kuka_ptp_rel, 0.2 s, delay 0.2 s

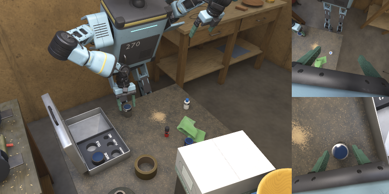R joints -42 135 37 138 58 -57 105, 374 -239 66, 25 -3 -97, -11 -99 1, 68. L joints 153 17 -114 65 -33 115 -132, 464 134 443, -42 -1 -91, -1 100 -1, 110. Torso joints 437. Base. Camera 1238 -627 930, -66 39 -65, 51 86 0

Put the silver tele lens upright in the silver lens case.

R: PTP_REL {A1 -0.28, A2 0.03, A3 -0.08, A4 -0.15, A5 -0.33, A6 0.08, A7 0.11}
L: PTP_REL {A1 -0.03, A2 -0.03, A3 -0.01, A4 -0.06, A5 -0.01, A6 0.02, A7 -0.03}
